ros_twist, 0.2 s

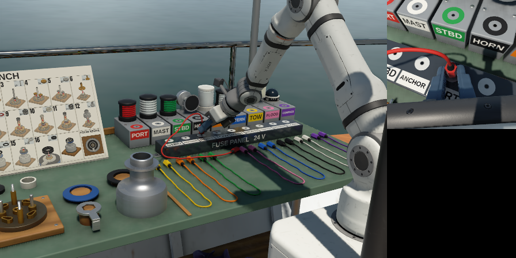R 724 38 919, 65 30 -70, 42 -91 0, 16. Camera -517 771 1429, 82 -46 -34, -48 -88 3

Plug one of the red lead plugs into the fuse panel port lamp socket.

twist: {linear: {x: 0.003, y: 0.001, z: -0.041}, angular: {x: 0.00, y: 0.00, z: 0.00}}
gripper: {position: 0.000}
